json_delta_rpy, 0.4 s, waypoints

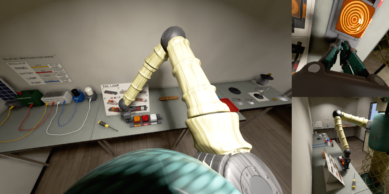R 597 -58 42, 0 0 -100, -99 17 0, 9. Base. Head -22 46. Camera 125 -30 807, 64 -26 -72, -37 -93 0

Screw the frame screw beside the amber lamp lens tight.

{"arm": {"position": {"x": 13.1, "y": -9.9, "z": -0.1}, "rotation": {"roll": 0.4, "pitch": -0.3, "yaw": -50.1}, "grip": 0.06}, "head": {"pan": 0.1, "tilt": 0.0}}
